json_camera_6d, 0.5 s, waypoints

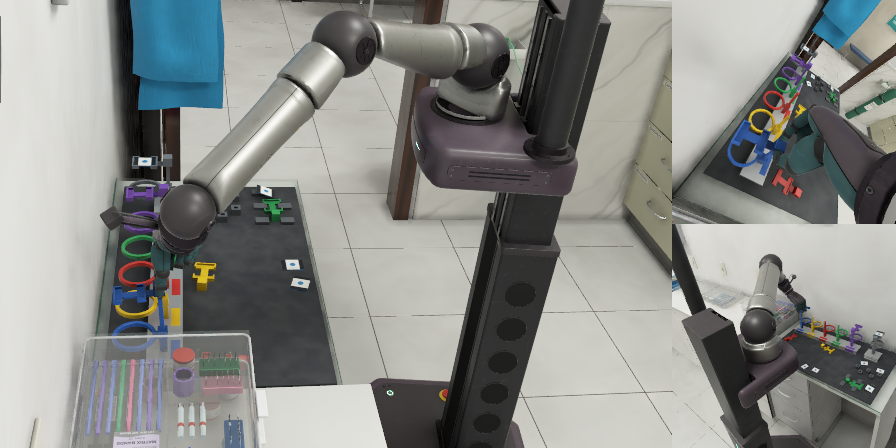R -284 97 1374, -21 85 49, -17 -53 83, 5, tips 16 32 124, 17 59 125, 6 45 63, -10 43 56, -22 42 51. Base. Camera 1812, 9 -84 -54
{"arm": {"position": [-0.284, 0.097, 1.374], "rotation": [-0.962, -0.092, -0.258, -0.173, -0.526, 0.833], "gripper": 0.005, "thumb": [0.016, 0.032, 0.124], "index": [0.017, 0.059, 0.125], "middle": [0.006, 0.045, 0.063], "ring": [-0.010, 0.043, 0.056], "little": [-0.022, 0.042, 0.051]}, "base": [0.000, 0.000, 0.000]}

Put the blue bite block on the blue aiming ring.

{"arm": {"position": [-0.284, 0.101, 1.377], "rotation": [-0.960, -0.120, -0.251, -0.147, -0.547, 0.824], "gripper": 0.000, "thumb": [0.018, 0.050, 0.118], "index": [0.019, 0.042, 0.119], "middle": [0.006, 0.045, 0.063], "ring": [-0.010, 0.042, 0.056], "little": [-0.021, 0.042, 0.052]}, "base": [0.000, 0.000, 0.000]}
